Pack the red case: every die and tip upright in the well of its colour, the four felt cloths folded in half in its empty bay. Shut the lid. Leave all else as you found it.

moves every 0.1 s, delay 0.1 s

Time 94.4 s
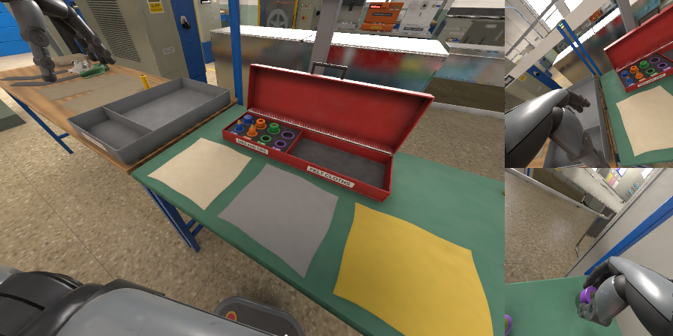C545 R716587305500600500598500522027t517525623i525567624m506571625r487541557e625543241 L415527346499600500475499403096t517513622i529394623m506393625r482393621e378540265 E514546

R467459492500498500500t501521494i499491498m500487496
R457470500500495500500t501522494i499490498m500486496
R450482509500492501500t502522494m500485495
R447492517500490501500
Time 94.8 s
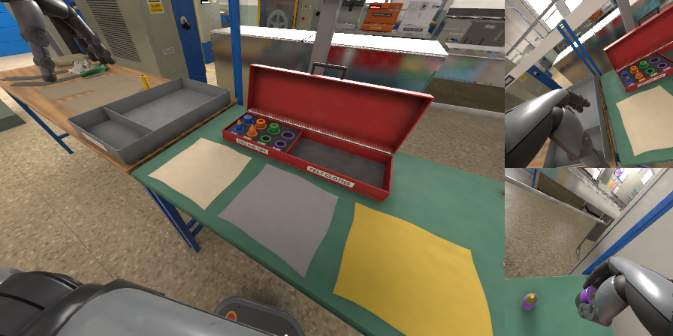C545 R699574305500600500596500528027t516525623i525566624m506571625r486543556e626534225 L415527346499600500475499403096t517513622i529394623m506393625r482393621e378540265 E514546

R445496520500490501500
R445498520500490501500
R445498519500489501500
R445497520500489501500
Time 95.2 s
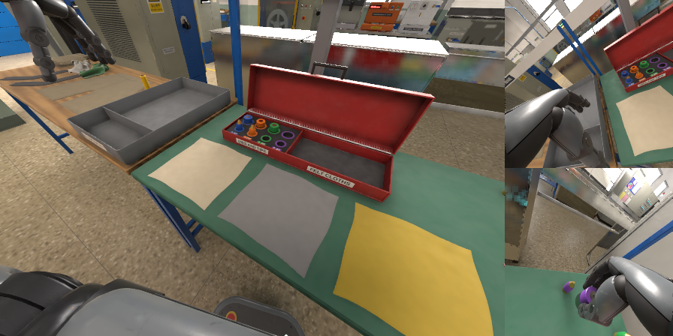C545 R676573314500600500591500542027t516525623i525566624m506570625r486543556e625532219 L415527346499600500475499403096t517513622i529394623m506393625r482393621e378540265 E514546

R446497519500490500500
R446498519500490500500
R446498519500490501500 L500500500
R446497519500490501500
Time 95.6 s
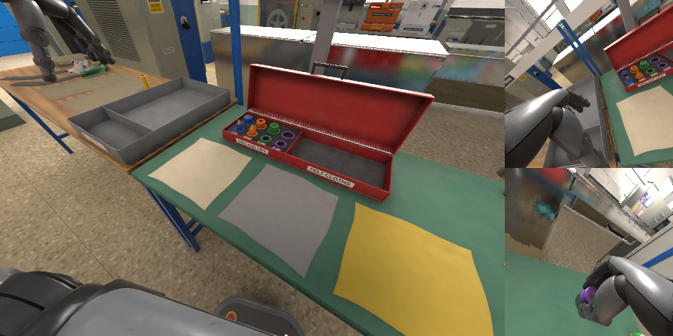C545 R650573323500600501583500556027t516525623i525566624m506570625r486543556e624531220 L415527346499600500475499403096t517513622i529394623m506393625r482393621e378540265 E514546

R447497519500490501500e500498512
R447498519500490500500e500498514
R446497519500490500500e500499518
R447498519500489500500
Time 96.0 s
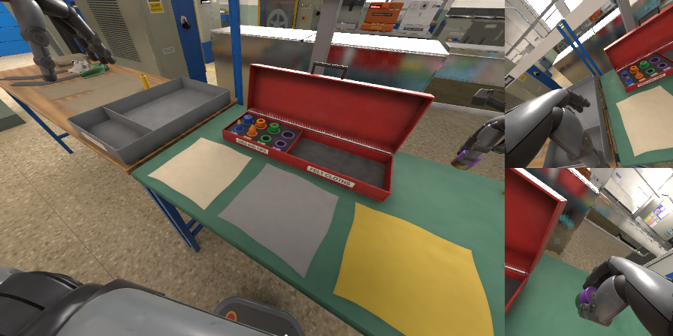C545 R631572331500600500575500567027t516525623i525566624m506570625r486543556e625531226 L415527346499600500475499403096t517513622i529394623m506393625r482393621e378540265 E514546

R448498520500489501500
R448498521500489501500
R448498523500488500500
R449498525500488500500
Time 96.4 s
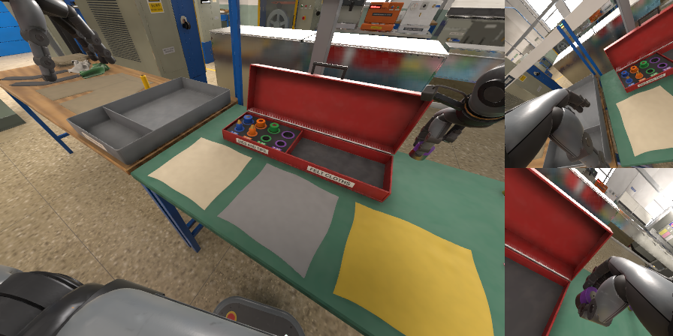C545 R608572340500600500562500578027t516525623i525566624m506570625r486543556e624532237 L415527346499600500475499403096t517513622i529394623m506393625r482393621e378540265 E514546

R450499525500489500500
R450499526500489500500
R451499528500489500500
R452499529501489500500
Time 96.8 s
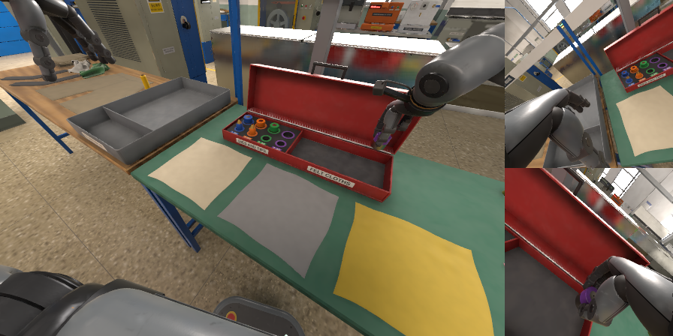C545 R587572352500600500549500587027t516525623i525566624m506570625r486543556e620533253 L415527346499600500475499403096t517513622i529394623m506393625r482393621e378540265 E514546

R452500530501489500500
R453500531501489500500
R454500532500488501500e475501536
R455501533500488501500t504522494
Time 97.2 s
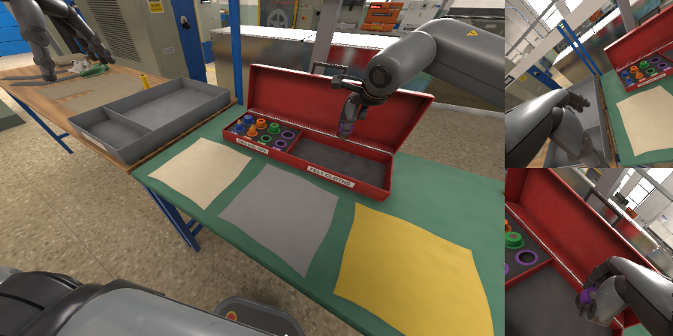C545 R565572367499600499531501595027t516525623i525566624m506570625r486543556e610535270 L415527346499600500475499403096t517513622i529394623m506393625r482393621e378540265 E514546

R455500533501488500500
R455501533501487500500
R456501532501487500500
R459503531501486500500
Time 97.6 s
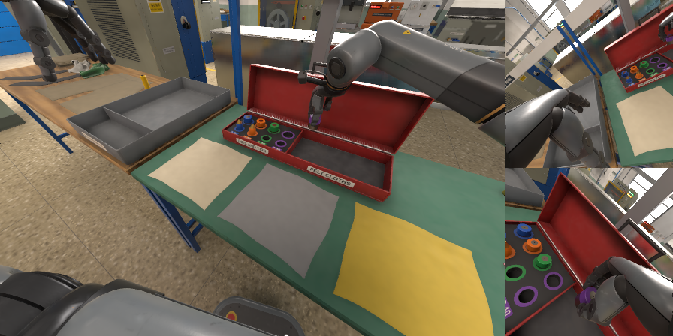C545 R546574382500600499512501599027t518525623i525566624m506570625r486543556e596537284 L415527346499600500475499403096t517513622i529394623m506393625r482393621e378540265 E514546

R466510526501488500500
R476520518
R487525510
R495522504
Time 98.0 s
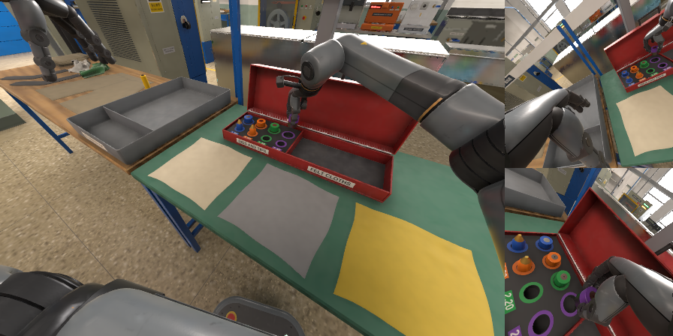C545 R536582389500600499504501600027t518525623i525566624m506570625r486543556e586541291 L415527346499600500475499403096t517513622i529394623m506393625r482393621e378540265 E514546

R500515501t501522493i499490497
R501508500
R500502499
R500500499
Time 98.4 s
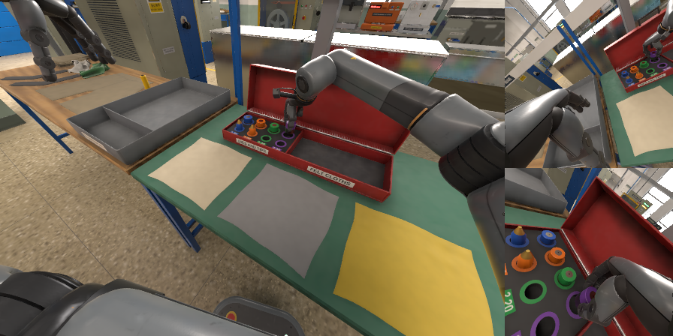C545 R536586389500600500505500600027t517525623i525566624m506570625r486543556e586543291 L415527346499600500475499403096t517513622i529394623m506393625r482393621e378540265 E514546

hold
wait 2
R499498500 L499499499
hold
R498499499
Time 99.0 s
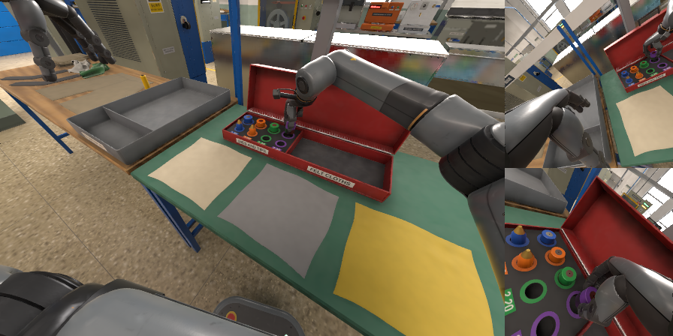C545 R536586389500600500505500600027t517525623i525566624m506570625r486543556e586543291 L414527346499600500475499403096t517513622i529394623m506393625r482393621e378540265 E514546

R498500498
R498502498
R499504499
R500505499 L501500500
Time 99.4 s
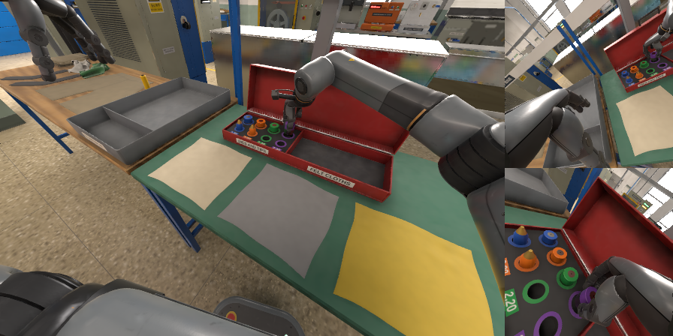C545 R536587389500600500505500600027t517525623i525566624m506570625r486543556e586543291 L414527346499600500475499403096t517513622i529394623m506393625r482393621e378540265 E514546

R501505499
R501504499
R500504499
R500504500
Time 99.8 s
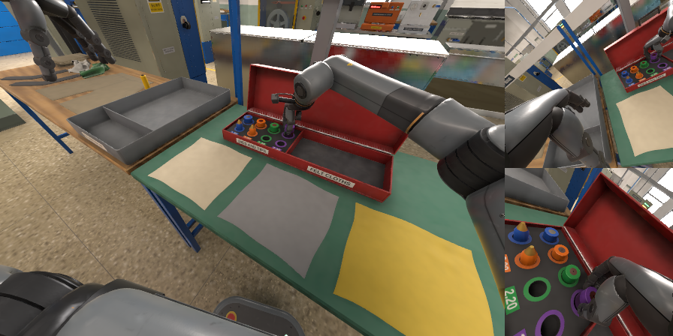C545 R536589388500600500505500600027t517525623i525566624m506570625r486543556e586544291 L415527346499600500475499403096t517513622i529394623m506393625r482393621e378540265 E514546

R500505500
R500504500
R499503499
R499502499
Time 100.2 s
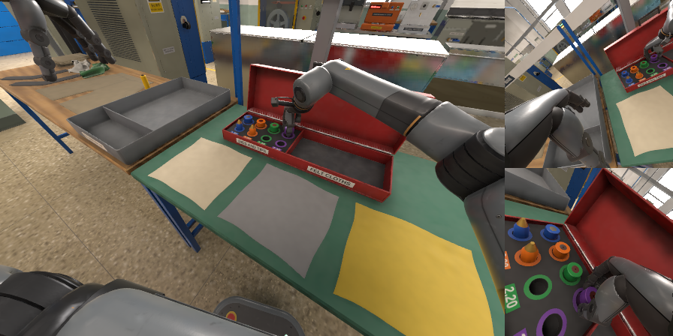C545 R536592389500600500505500600027t517525623i525566624m506570625r486543556e586545291 L415527346499600500475499403096t517513622i529394623m506393625r482393621e378540265 E514546

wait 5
R500498499
hold
hold
hold
R500499499t500511498i500495499m500493498
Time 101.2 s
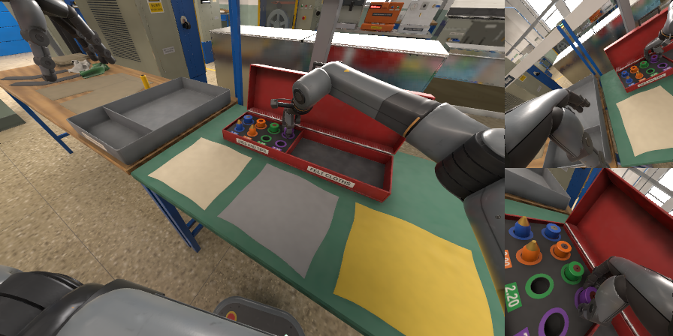C545 R536592388500600500505500600027t517525623i525566624m506570625r486543556e586545291 L415527346499600500475499403096t517513622i529394623m506393625r482393621e378540265 E514546

Rt499500500i500499500m500499500
Rt500499500i500501500m500501500
Rt501499500i500502500m500502500
Rt501499500i500503500m500502500
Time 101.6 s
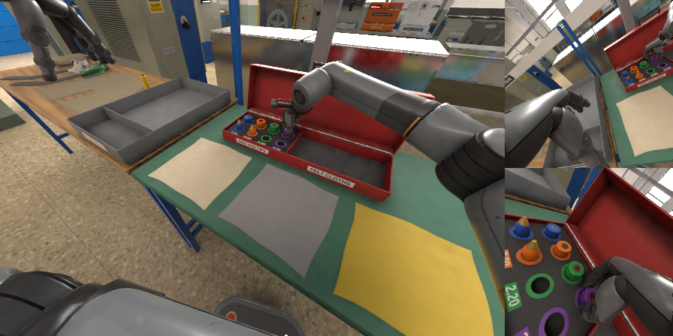C545 R535592388500600500505500600031t517523624i525567625m506572626r486543556e587545291 L415527346499600500475499403096t517513622i529394623m506393625r482393621e378540265 E514546

Rt500498500i500503500m500502500
Rt500492500i501509500m500507499r500499504
Rt500493500m500505499r500499505
Rt500495500i501507500r500499505
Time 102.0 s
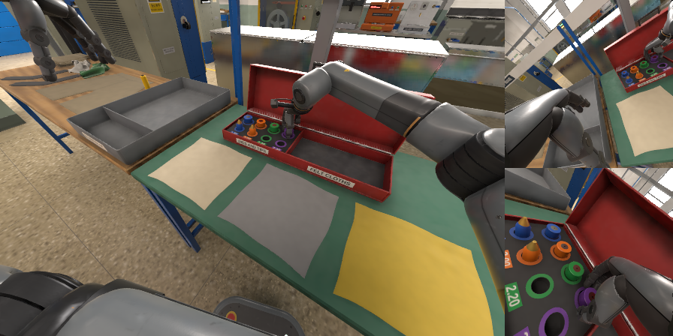C545 R536592388500600500505500600044t517516624i526576625m506578625r487542560e587545291 L415527346499600500475499403096t517513622i529394623m506393625r482393621e378540265 E514546

Rr500499505
Ri500501500r500499505
Rr500499504
hold
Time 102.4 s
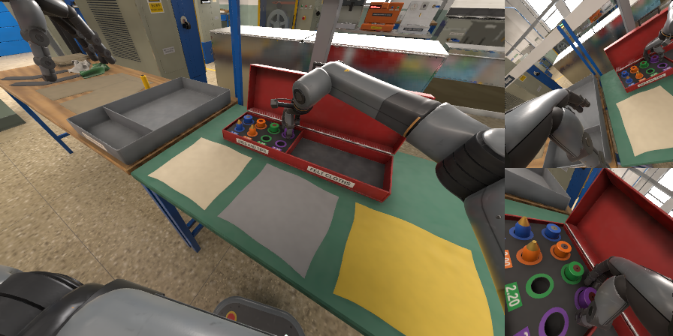C545 R536592388500600500505500600046t517515624i526578625m506578625r487540566e587545291 L415527346499600500475499403096t517513622i529394623m506393625r482393621e378540265 E514546

hold
Rr500500501
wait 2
R500494500t500499500i500501500m500501500
R500486500
R501475500
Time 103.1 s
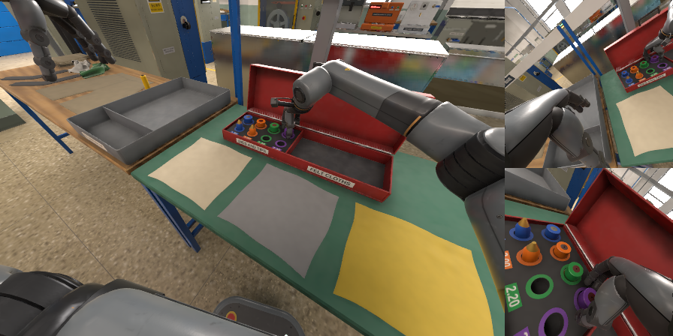C545 R535589388500600500505500600047t517515624i526578625m506579625r487540567e586544291 L415527346499600500475499403096t517513622i529394623m506393625r482393621e378540265 E514546

R503468498
R513466490500503500500
R524469482500506500500
R535481473500510500500
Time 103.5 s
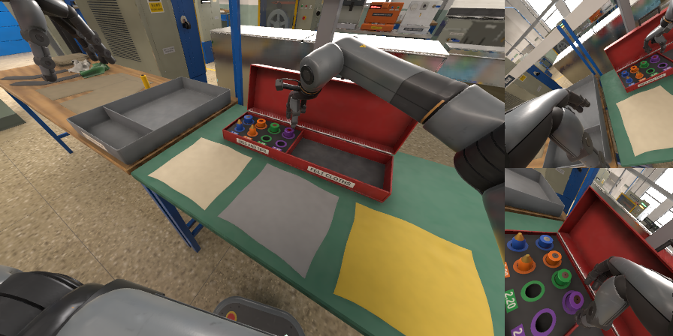C545 R541576384500600500509500600048t517514624i526579625m506579625r487540567e591538288 L415527346499600500475499403096t517513622i529394623m506393625r482393621e378540265 E514546

R542492467500512500500
R546498465500512500500
R546499465499512500500
R546499465499512500500
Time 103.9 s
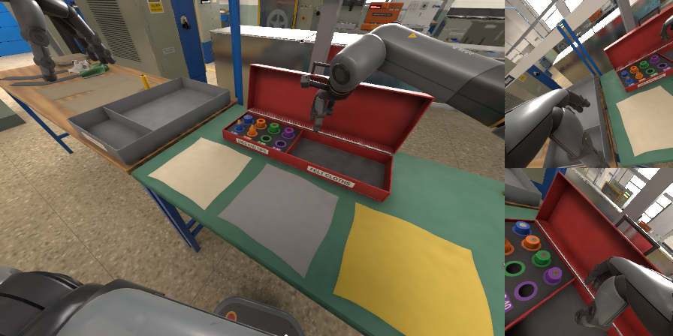C545 R561574368500600501528499596048t517514624i526579625m506579625r487540567e607535275 L415527346499600500475499403096t517513622i529394623m506393625r482393621e378540265 E514546

R545499465499512500500
R545499465499512500500 L499500499
R545500465499512500500
R546499466499512500500
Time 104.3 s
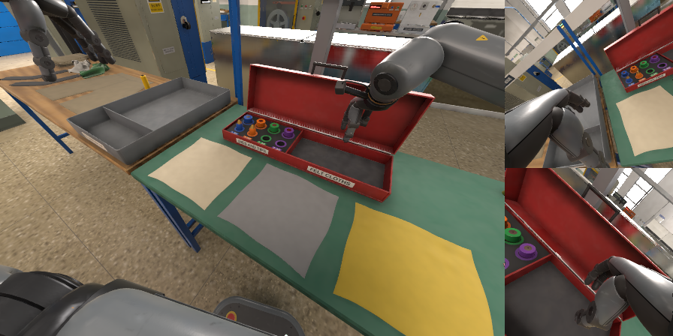C545 R580573353500600501545499589048t517514624i526579625m506579625r487540567e618533258 L414527346499600500475499403096t517513622i529394623m506393625r482393621e378540265 E514546

R546499466499511500500
R547499466499511500500 L501500500
R547500466499511500500
R547499467499510500500
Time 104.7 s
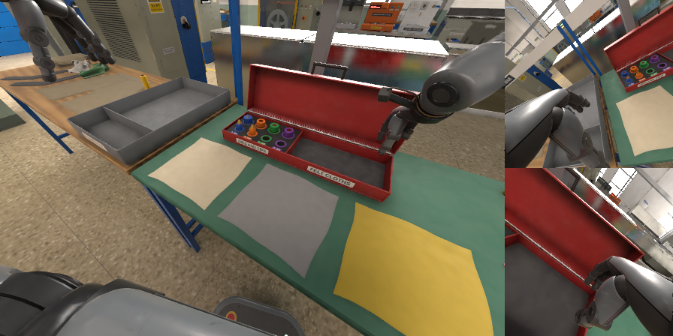C545 R598573340499600501557500582048t517514624i526579625m506579625r487540567e624532239 L415527346499600500475499403096t517513622i529394623m506393625r482393621e378540265 E514546

R547499468499510500500
R547499468499511500500
R547500469500511500500
R548500469500510500500
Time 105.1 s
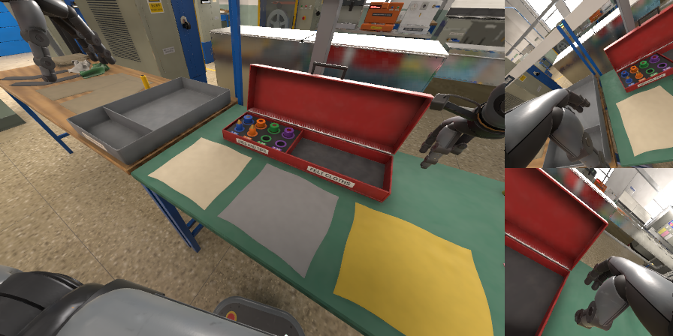C545 R618573326499600501569500572048t517514624i526579625m506579625r487540567e624530221 L415527346499600500475499403096t517513622i529394623m506393625r482393621e378540265 E514546

R548500469499510500500
R548500469499509500500
R548500470500509500500
R548500470500509499500
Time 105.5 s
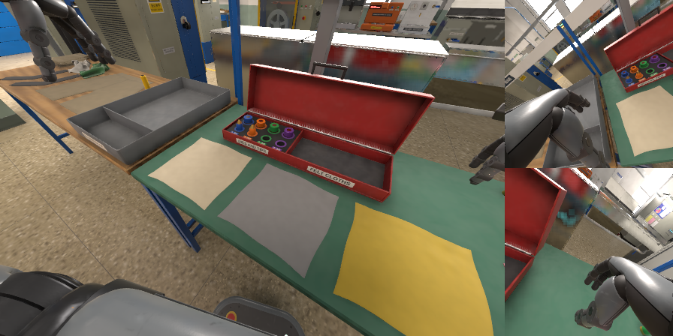C545 R638573312499600501578500562048t517514624i526579625m506579625r487540567e621527207 L415527346499600500475499403096t517513622i529394623m506393625r482393621e378540265 E514546

R548501470500509499500
R548501470500509500500
R548500470500509500500e495500486
R549500469499510500500
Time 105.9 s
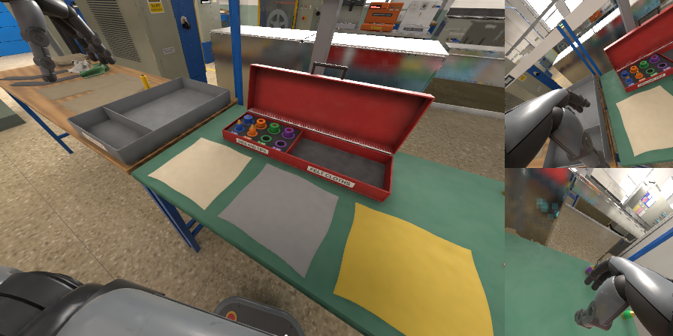C545 R659573299499600501586500551048t517514624i526579625m506579625r487540567e618526199 L415527346499600500475499403096t517513622i529394623m506393625r482393621e378540265 E514546

R548500470500509500500
R548501469500509500500
R548500470500509499500
R548500470500509499500
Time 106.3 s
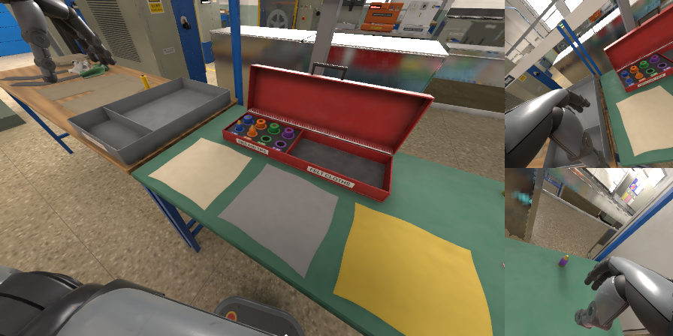C545 R682573284500600501593500537048t517514624i526579625m506579625r487540567e617526197 L415527346499600500475499403096t517513622i529394623m506393625r482393621e378540265 E514546

R548501470499510500500
R547501471500511500500
R544504472500511499500
R535513477500507499500
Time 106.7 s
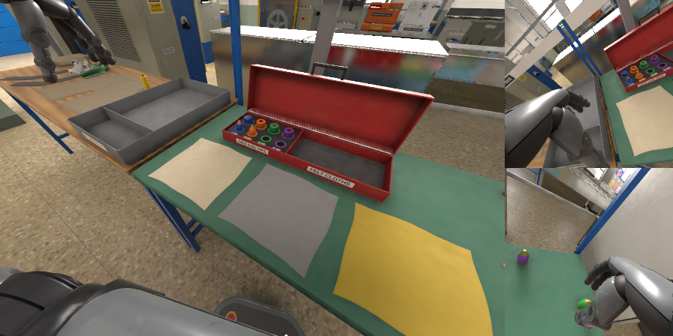C545 R701575272499600500597501523048t517514624i526579625m506579625r487540567e618527199 L415527346499600500475499403096t517513622i529394623m506393625r482393621e378540265 E514546

R525520484
R514522492
R505519497
R500512499500501500500
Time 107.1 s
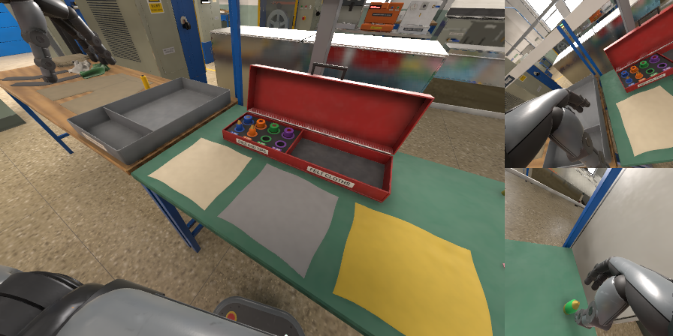C545 R707582268500600500598500522048t517514624i526579625m506579625r487540567e619528201 L415527346499600500475499403096t517513622i529394623m506393625r482393621e378540265 E514546

R499506500
hold
hold
hold
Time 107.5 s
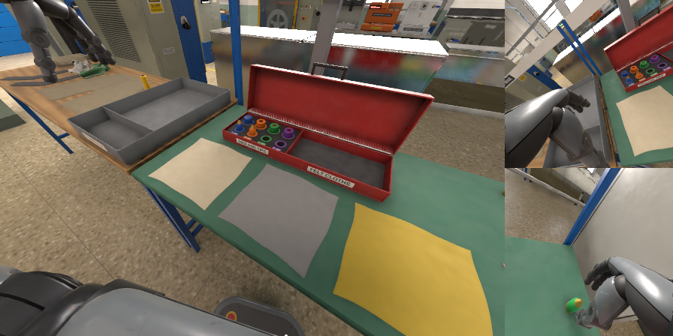C545 R706584268499600500598501521048t517514624i526579625m506579625r487540567e619528202 L415527346499600500475499403096t517513622i529394623m506393625r482393621e378540265 E514546

hold
hold
R500500501
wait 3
R500504500
R499508501
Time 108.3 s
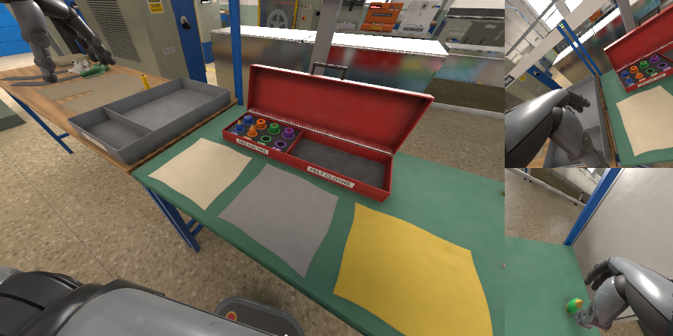C545 R707584269499600500598500521048t517514624i526579625m506579625r487540567e619528202 L415527346499600500475499403096t517513622i529394623m506393625r482393621e378540265 E514546

R499514502
R499519501
R499522501
R499522500
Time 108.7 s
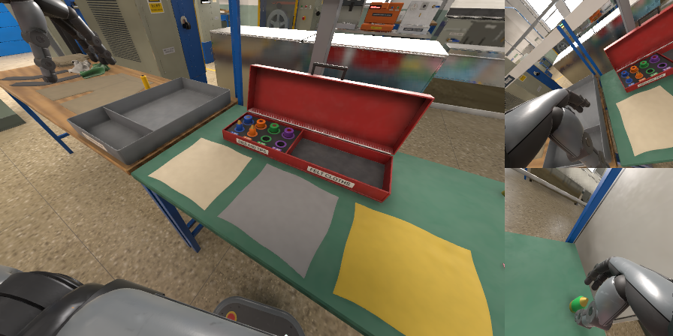C545 R706592269499600500598501521048t517514624i526579625m506579625r487540567e620529203 L415527346499600500475499403096t517513622i529394623m506393625r482393621e378540265 E514546

R499518500
R500513500
R500507500
R500504500
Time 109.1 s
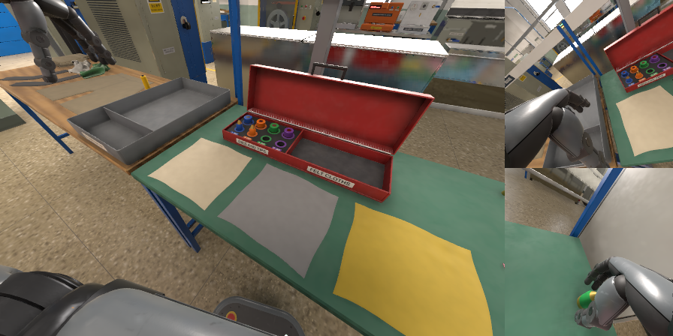C545 R706598269499600500598501521048t517514624i526579625m506579625r487540567e621529204 L415527346499600500475499403096t517513622i529394623m506393625r482393621e378540265 E514546

hold
hold
hold
Rt500506500i499495500m500494500
Rt500512500i499489500m500489500
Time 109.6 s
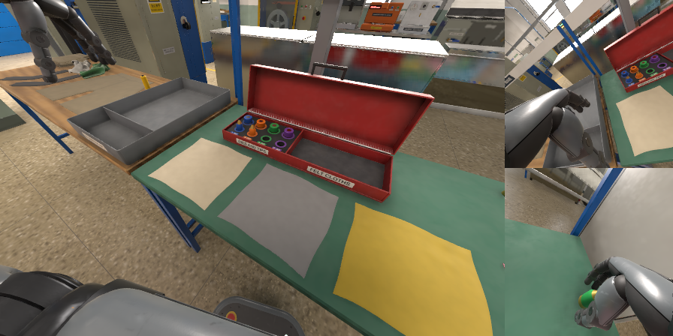C545 R706598269499600500598500521046t517515624i526578625m506578625r487540567e621530204 L415527346499600500475499403096t517513622i529394623m506393625r482393621e378540265 E514546

Rt500512500i499488500m500488500
Rt500511500i499488500m500488500
Rt500510500i499489500m500489500
Rt500509500i500495500m500500499
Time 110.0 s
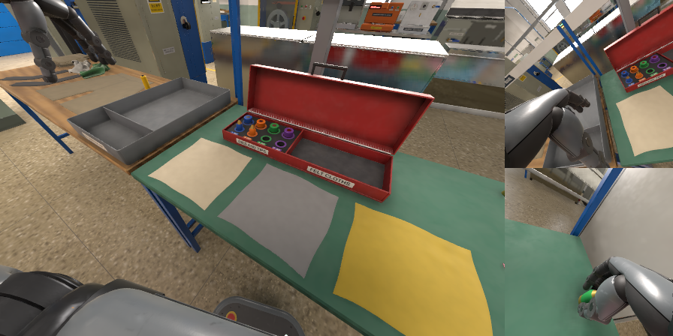C545 R706598269500600500598500521019t517528624i525561625m506565626r487540567e621530204 L415527346499600500475499403096t517513622i529394623m506393625r482393621e378540265 E514546

Rt500500499i500497500m500499499
Rt501508497i500498499m500494497r500500499
Rt501514495i499493497m500487496r500500497
Rt502520493i499491496m500486495
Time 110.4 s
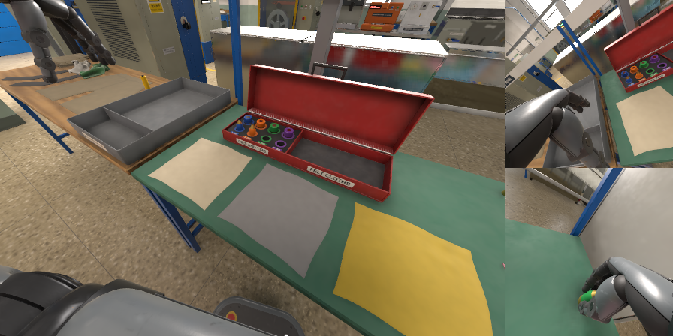C545 R706598269499600500598500521016t517530623i525559624m506565625r487540565e621529204 L415527346499600500475499403096t517513622i529394623m506393625r482393621e378540265 E514546

Rt501517495i500494498m500489496r500500497
Rt501513496i500497499m500490496r500500497
Rr500500497
Rr500500497
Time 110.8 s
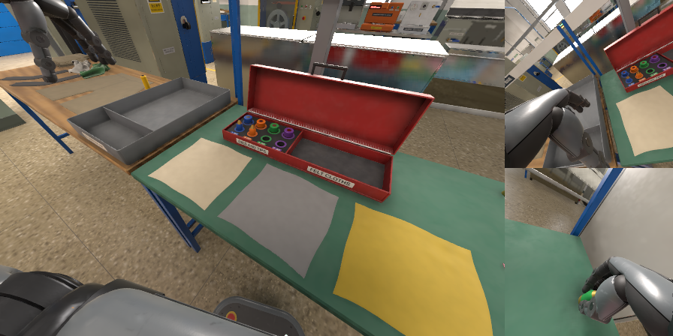C545 R706598269499600500598500521015t517530623i525559624m506565625r487540562e621530204 L415527346499600500475499403096t517513622i529394623m506393625r482393621e378540265 E514546

Rr500500497
R500496499
R500490499r500501497
R500481500
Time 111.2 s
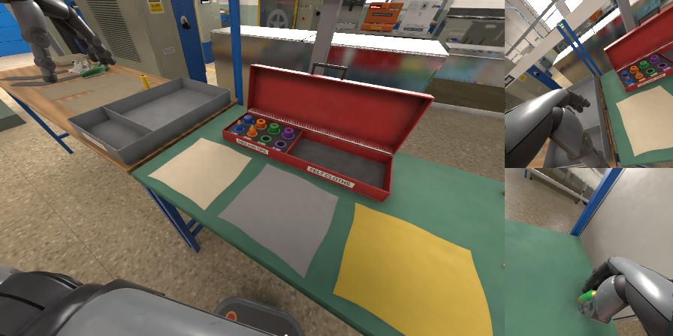C545 R706596269499600500598501521015t517530623i525559624m506565625r487541558e620529203 L415527346499600500475499403096t517513622i529394623m506393625r482393621e378540265 E514546

R500471500
R497460502t500514496r500501499e497499494 L499500500
R491452506t500516495i500495499m500489496
R480457513500497500500t501518494i500494498m500488495r500501499
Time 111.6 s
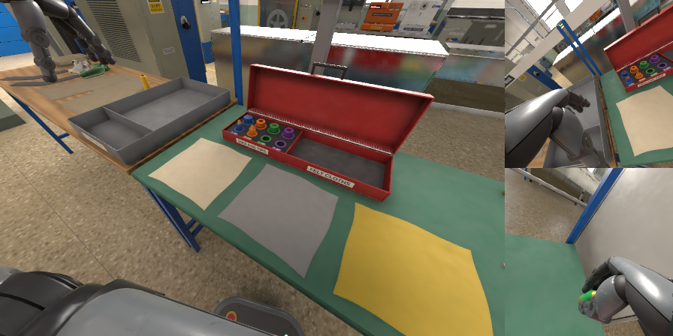C545 R703579271499600501598500522015t517530623i525558624m506565625r487542557e619528201 L415527346499600500475499403096t517513622i529394623m506393625r482393621e378540265 E514546

R468473519500492500500t501519494m500487495
R458487526500488500500
R453495529500488500500 L499500500
R451497531500488500500
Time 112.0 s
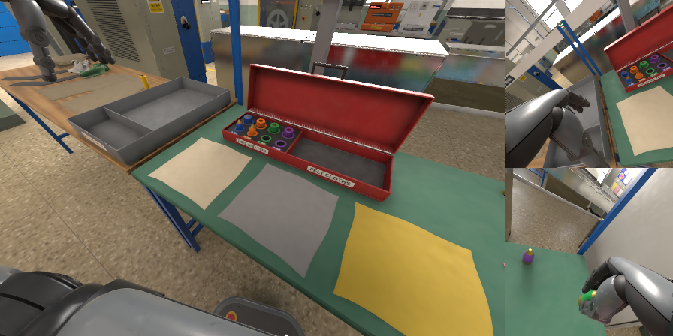C545 R688574281500600501594500535015t517530623i525558624m506565625r486543556e617526197 L415527346499600500475499403096t517513622i529394623m506393625r482393621e378540265 E514546

R451498530500489500500
R452498529500489501500 L500500500
R452498529500489501500e503503503
R452498529500489501500
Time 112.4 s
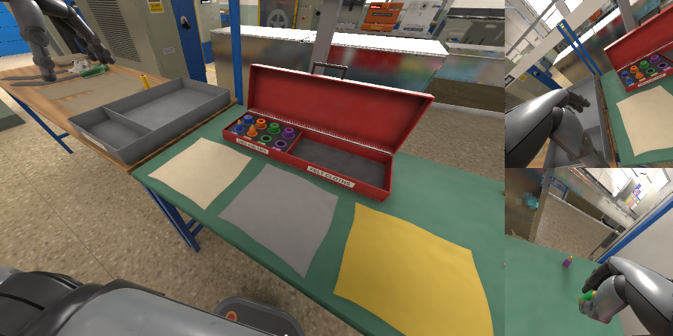C545 R665573295500600500586500552015t517530623i525558624m506565625r486543556e617526197 L415527346499600500475499403096t517513622i529394623m506393625r482393621e378540265 E514546

R452498529500489500500
R452498529500489500500
R451498530500489500500
R452498530500489501500
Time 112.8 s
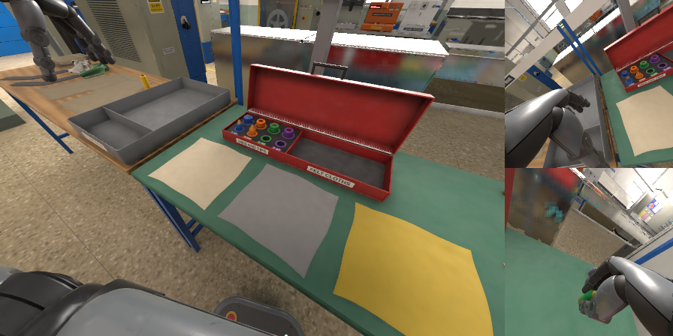C545 R644573308500600500576500565015t517530623i525558624m506565625r486543556e619527202 L415527346499600500475499403096t517513622i529394623m506393625r482393621e378540265 E514546

R452498530500489501500
R452498529500489500500
R451498529500488500500
R451498529500488501500
